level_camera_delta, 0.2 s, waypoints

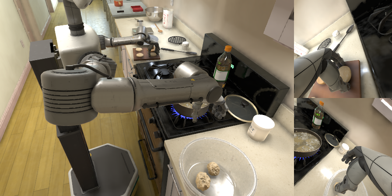R 221 511 522, 0 100 0, 94 0 35, 77, tips 11 4 134, 25 98 136, 6 98 135, -11 98 131. L 55 732 1480, 0 100 0, -79 0 -61, 61, tips 12 -12 134, 25 -88 135, 6 -89 135, -11 -89 131. Base. Camera 1701, 0 63 77, 100 0 0

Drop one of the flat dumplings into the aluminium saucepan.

R500500500500500500499t500501501i500500500m500500500r500500500 L500500500500500500487t501491500i500505500m500505500r500505500 B500500500
